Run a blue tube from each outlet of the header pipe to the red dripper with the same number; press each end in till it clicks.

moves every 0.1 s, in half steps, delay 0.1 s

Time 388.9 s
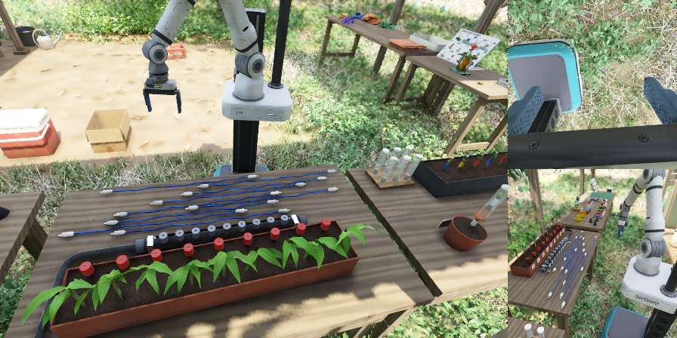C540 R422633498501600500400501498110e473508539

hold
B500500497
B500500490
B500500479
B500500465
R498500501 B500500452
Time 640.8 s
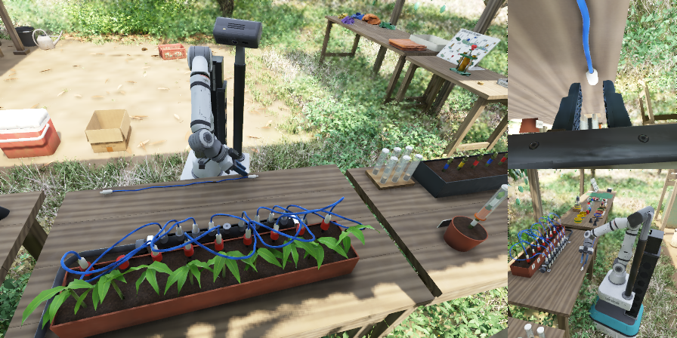C540 R508671453569571515479500598023e457586526

R511506500
R523514504
R530520506500498500500
R533522507
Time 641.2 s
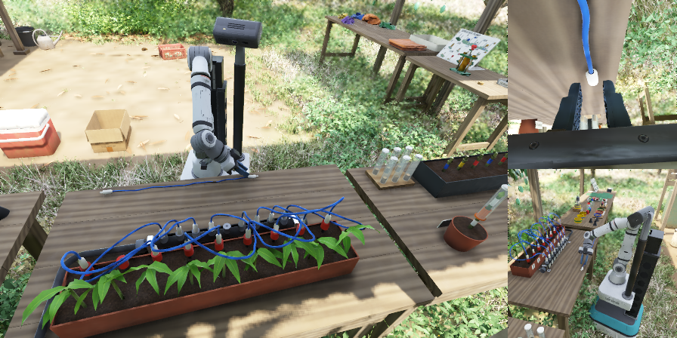C540 R511674453569571515479500598023e456586524

R525522504
R514520503
R507516502
R504512500
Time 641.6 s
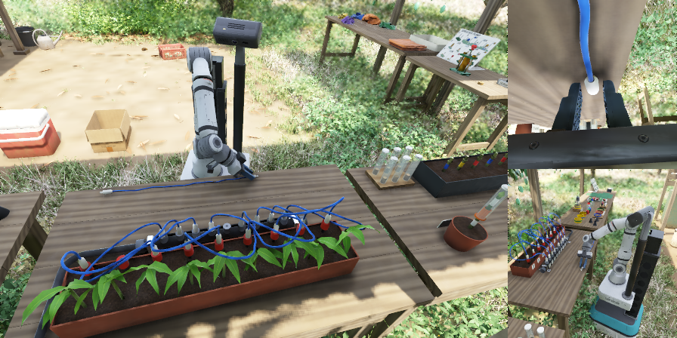C540 R516678454569571515478500598023e457585521

hold
R502508499500500500477
hold
hold
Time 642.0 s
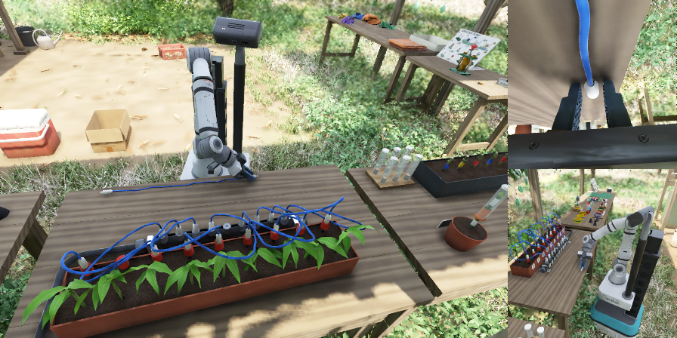C540 R516678454569570516478500598023e457585521

hold
hold
hold
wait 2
R503498497
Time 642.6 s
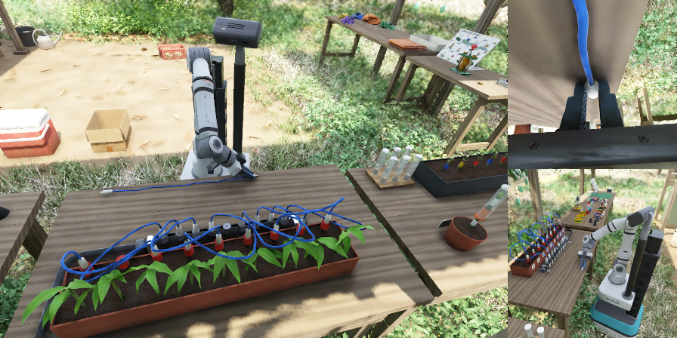C540 R516678455569570516478500598012e457585521

R503486497
R500468496496498501500
R495458493492496503500
R492458484490492508500
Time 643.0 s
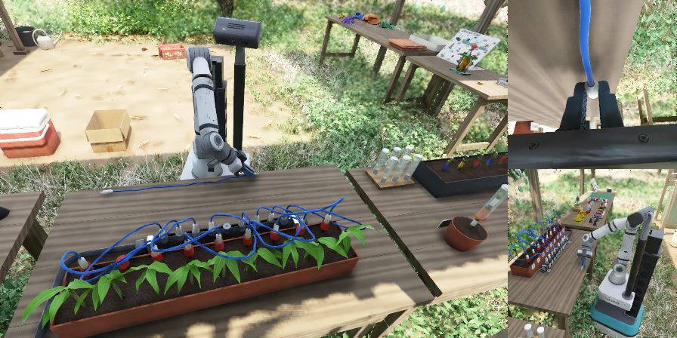C540 R516673454568572515477502597012e456586525

R489464476485486510500
R488476466479482512500
R484486463476480515500
R484490461475478518500
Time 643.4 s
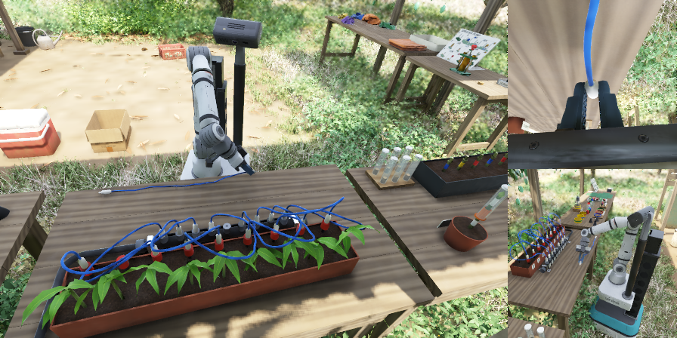C540 R513667448561578512466512593012e456586525

R484490461475478518500
R485490459472478517500
R484490457472478517500
R483488459474478516500
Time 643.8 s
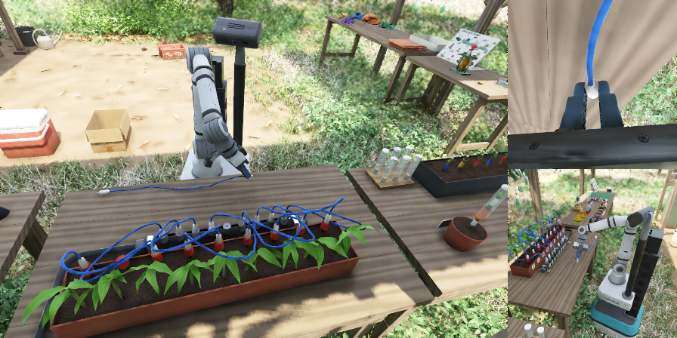C540 R509665438547588504447525581012e456586522

R483488459474478516500
R485488459472478517500
R484488457473478519500
R484488457473480519500
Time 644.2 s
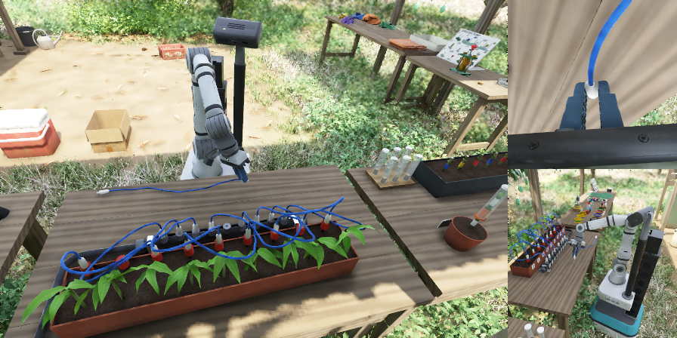C540 R506662429536593492431532565012e457585520

R485488459474480516500
R485488459474478516500
R484488457474478516500
R484486457472478517500
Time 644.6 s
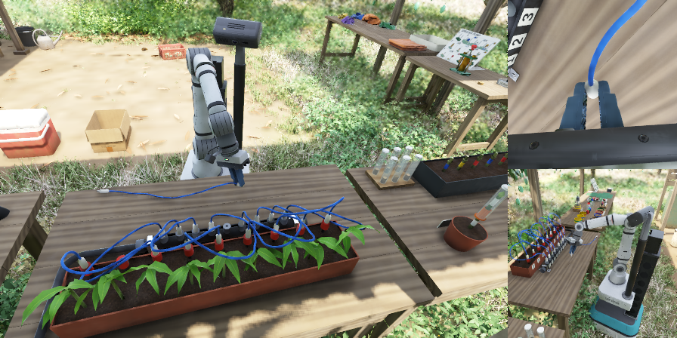C540 R503660420526594479417533546012e457585519

R484484457472478517500
R485484459472478517500
R487486458473478519500
R487486458473478519500
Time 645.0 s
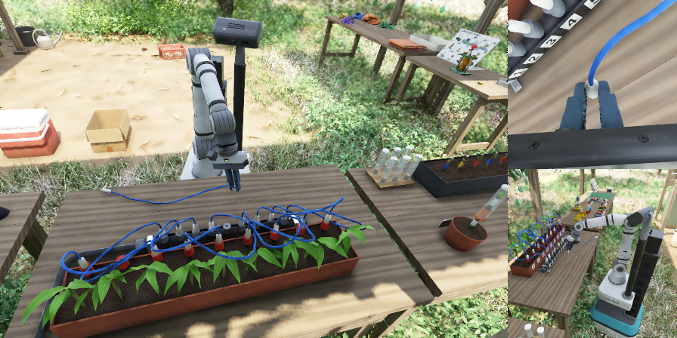C540 R499657411519591464407529524012e457585518

R486486456474480516500
R484484457474480516500
R487484458472478517500
R487484458472478517500
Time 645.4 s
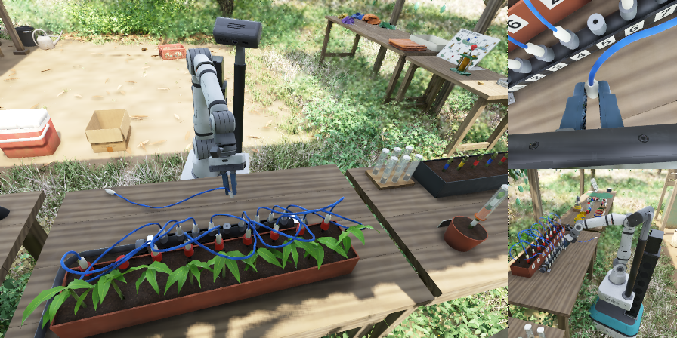C540 R497654402516586451402521506012e457585518

R487484458474478516500
R489484457474478516500
R490488457476480515500
R494498455480484514500
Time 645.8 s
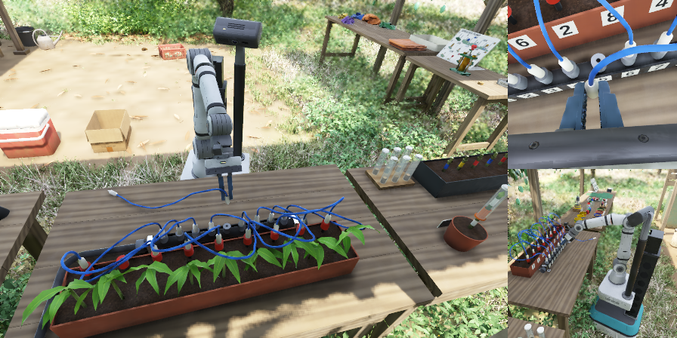C540 R494651392515576436401507485012e458585517

R498510454485488510500
R504520458489492506500
R505524462
R504520471498500501500
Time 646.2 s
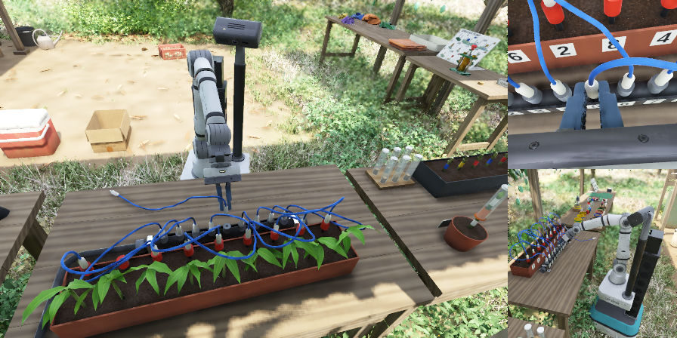C540 R494654383516571431402500478012e460586509

R502514482
R502506493
R501502497
hold
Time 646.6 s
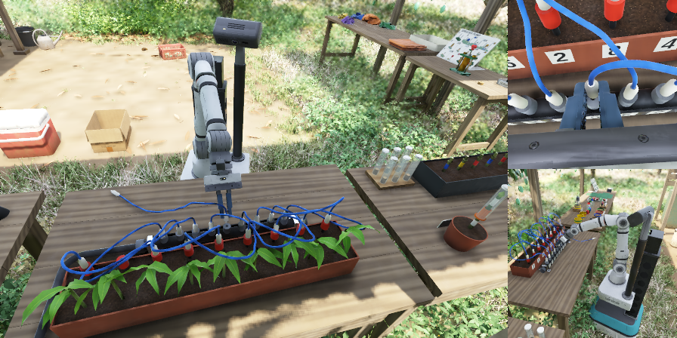C540 R494656380515571431402500478012e461586506

hold
hold
hold
hold
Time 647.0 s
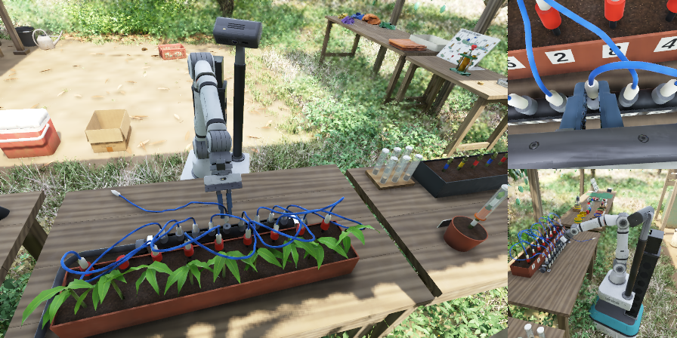C540 R494656380515571431402500478012e461586506

hold
hold
hold
R501506502
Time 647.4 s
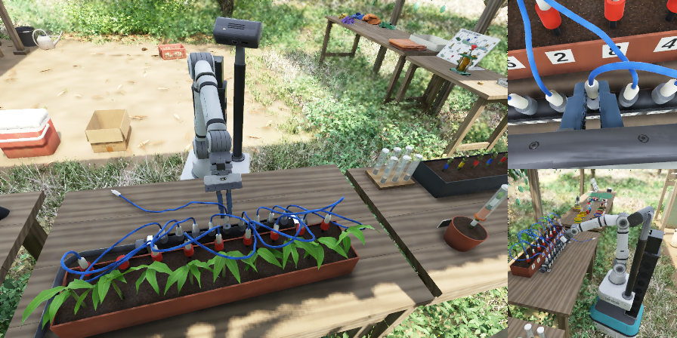C540 R494656380515571431402500478012e461586506

R503510501
R502514499
R502516499
R500516500
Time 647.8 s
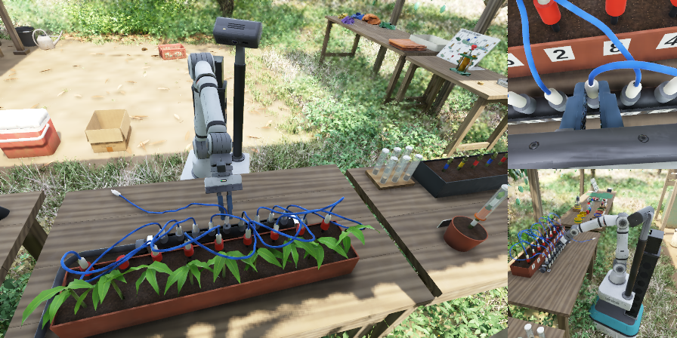C540 R495659380515571431402500478012e461586505

R500512500
R500508500
R500506500
R500506500
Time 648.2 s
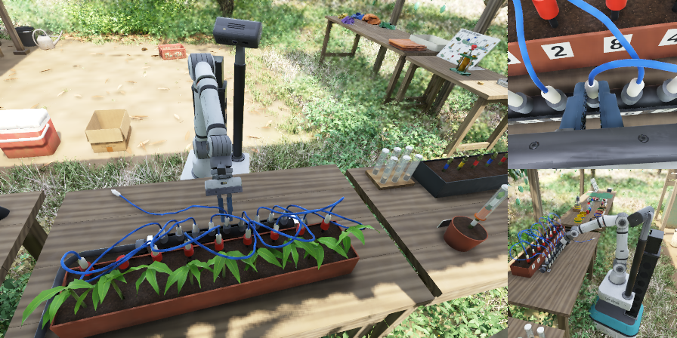C540 R495661380515570431402500478012e461586505

hold
hold
R500516500503500501500
R501526497504500500500
R501536497507500502500
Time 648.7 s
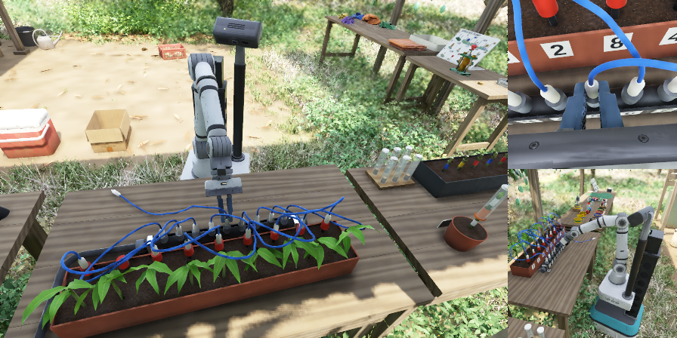C540 R495662380515570431402500478012e461586504

R500546496
R500546496507500502500
R500540496
R500540496510500503500
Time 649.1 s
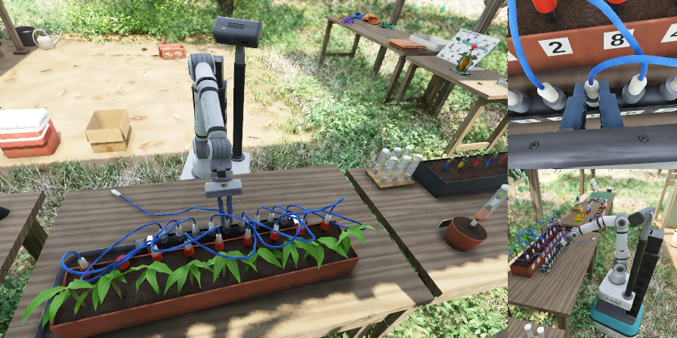C540 R495663380516570430402500478012e462586503

hold
R501530497507500502500
R499518498505500502500
R500508500503500501500
R499498503
R499496503
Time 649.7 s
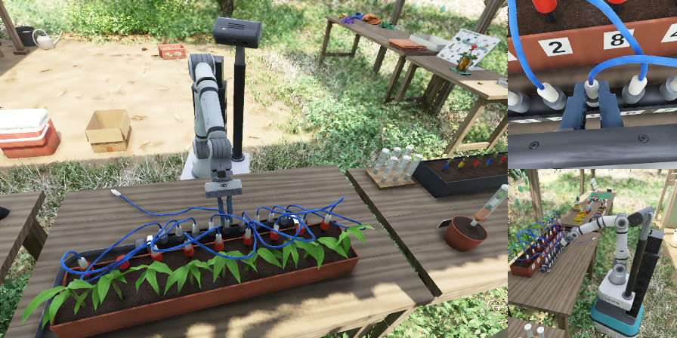C540 R495663380516570430402500478012e461586504

hold
R499496503500500500500
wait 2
R499496503500500500516
hold
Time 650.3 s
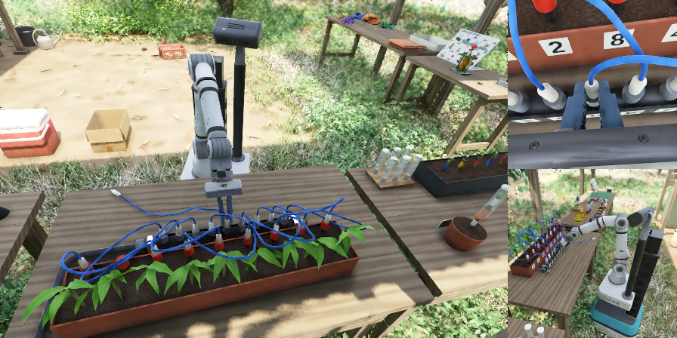C540 R495663380516570431402500478012e461586504

hold
hold
hold
hold
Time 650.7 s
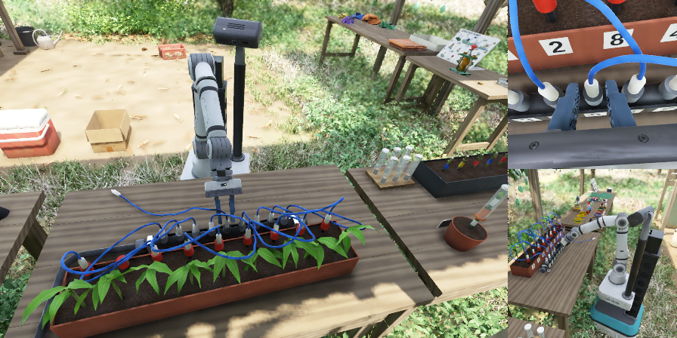C540 R495663380516570431402500478028e461586504

R498492507
R497484516
R493476533503498503500
R489472547508496505500
R485468563514494510500
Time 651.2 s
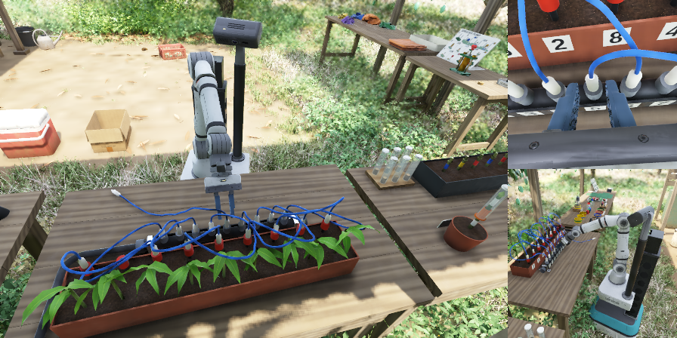C540 R494659385515572432403499477028e459585511

R482468573520492514500
R476470575524488519500
R467476572527486520500
R451482559529486521500
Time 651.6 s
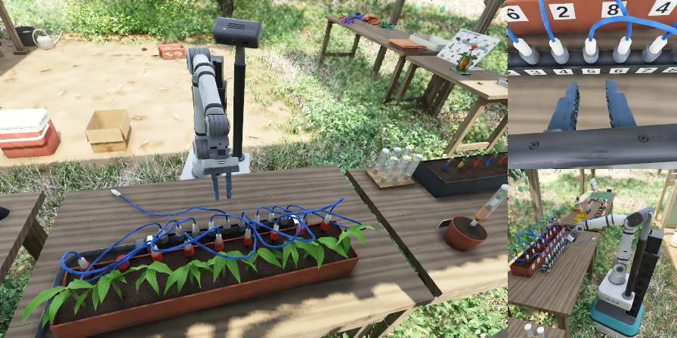C540 R490653399512581442405493471028e457585520

R438488544529488521500
R423492528529488521500
R413494519529486521500
R409496512531486521500
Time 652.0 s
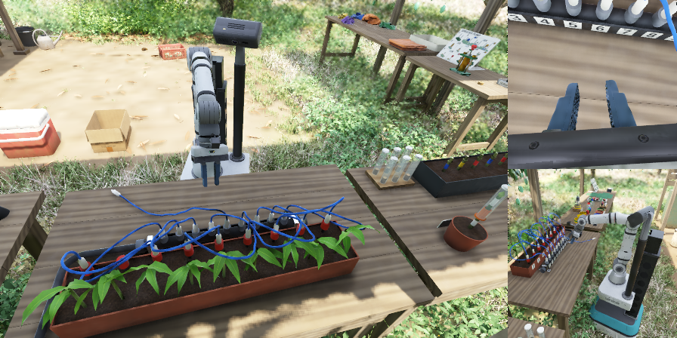C540 R475649410503593464410486458028e457586522

R406496511530488523500
R404496512530488523500
R404496512530486523495
R406500511529486521500
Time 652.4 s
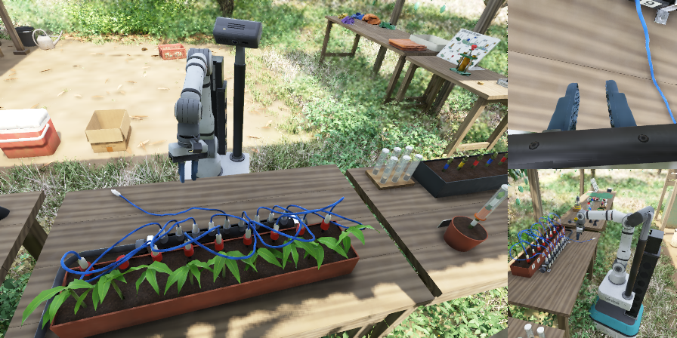C540 R455648412491598484418484445028e458585514

R406506511529488521500
R406514511528488524500
R408520511528486524500
R408524511530486523500
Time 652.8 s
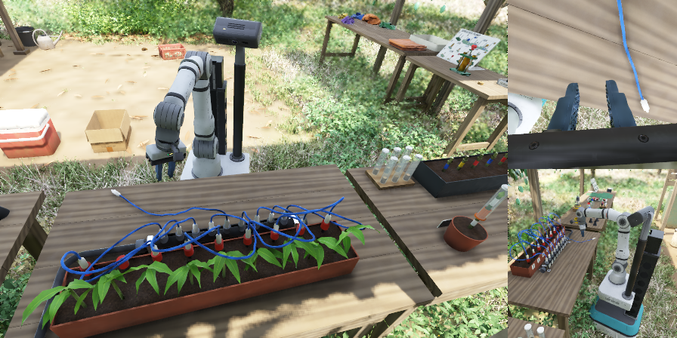C540 R438650415478598501425484435028e457586507

R408526511530486523500
R410528510529486521500
R410526510527486522500
R412528509527486522500
